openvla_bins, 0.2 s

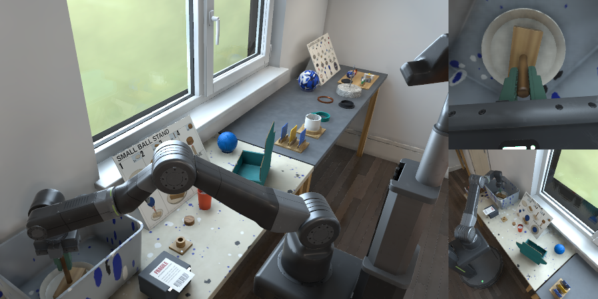R -468 340 1090, -3 85 52, 98 -7 16, 15. Base. Camera 976, 2 -85 -52

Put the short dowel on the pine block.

128 132 130 128 128 128 0 128 128 128
